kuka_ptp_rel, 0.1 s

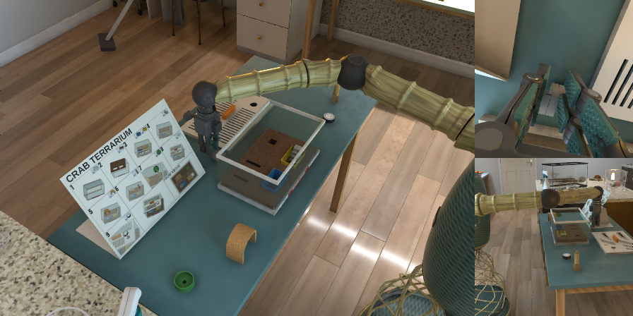R joints 96 14 80 59 99 86 48, 950 -2 60, 0 0 -100, -6 -100 0, 21. Torso joints 491. Base. Camera 303 890 1102, 36 -61 -71, -86 -51 0

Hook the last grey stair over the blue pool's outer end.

PTP_REL {A1 1.11, A2 0.10, A3 0.30, A4 0.27, A5 0.59, A6 1.00, A7 0.17}
GRIP(17.7)
